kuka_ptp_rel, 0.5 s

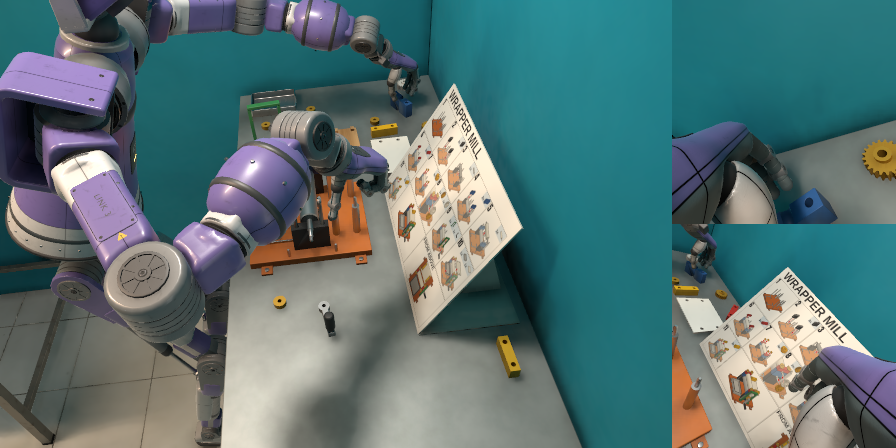R joints 88 65 -65 123 69 -65 27, 465 -180 233, -1 0 -100, 86 51 0, 72, tips 15 -12 123, 16 106 124, 6 44 74, -10 40 66. L joints 85 46 -77 57 50 -47 49, 645 404 59, 0 0 -100, -91 -41 0, 36, tips 15 -20 124, 21 -71 125, 4 -71 125, -12 -72 122. Torso joints 469. Base. Camera 408 -871 878, 1 70 -71, 99 -9 -7

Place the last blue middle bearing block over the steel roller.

R: PTP_REL {A1 0.15, A2 0.03, A3 0.09, A4 0.09, A5 0.08, A6 -0.11, A7 0.03}
L: PTP_REL {A1 -1.33, A2 -1.84, A3 0.42, A4 -3.27, A5 -0.33, A6 1.80, A7 -0.47}
L: GRIP(21.3)
L: SET_thumb({thumb_x 0.2, thumb_y -5.1, thumb_z 0.1})
L: SET_index({index_x 0.0, index_y 7.9, index_z 0.0})
L: SET_middle({middle_x 0.0, middle_y 7.9, middle_z 0.1})
L: SET_ring({ring_x 0.0, ring_y 8.0, ring_z 0.0})
